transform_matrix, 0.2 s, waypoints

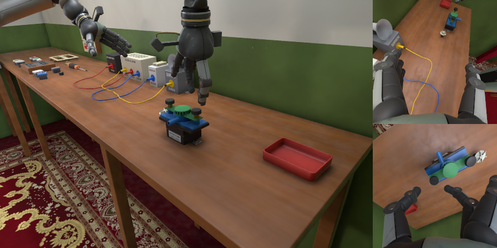R 524 -151 146, 3 10 -99, 26 96 10, 49, tips 0 -39 145, 23 102 129, 0 27 147, -23 102 129. L 485 319 190, 24 -77 -59, -93 -37 9, 126, tips 0 76 145, 23 -74 147, 0 -74 147, -23 -74 147. Base. Camera 198 -604 335, 49 75 -44, 82 -56 -5
right matrix: -0.964 0.263 0.033 0.524 0.265 0.959 0.097 -0.151 -0.006 0.102 -0.995 0.146; gripper: 0.049; thumb: 0.000 -0.039 0.145; index: 0.023 0.102 0.129; middle: 0.000 0.027 0.147; ring: -0.023 0.102 0.129
left matrix: 0.290 -0.926 0.243 0.485 -0.527 -0.366 -0.767 0.319 0.799 0.095 -0.594 0.190; gripper: 0.126; thumb: 0.000 0.076 0.145; index: 0.023 -0.074 0.147; middle: 0.000 -0.074 0.147; ring: -0.023 -0.074 0.147
base: 0.000 0.000 0.000

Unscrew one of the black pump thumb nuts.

right matrix: -0.964 0.263 0.032 0.523 0.265 0.959 0.097 -0.151 -0.006 0.102 -0.995 0.146; gripper: 0.036; thumb: 0.000 -0.028 0.145; index: 0.023 0.103 0.129; middle: 0.000 0.025 0.147; ring: -0.023 0.103 0.129
left matrix: 0.290 -0.926 0.243 0.485 -0.528 -0.366 -0.766 0.319 0.798 0.094 -0.595 0.190
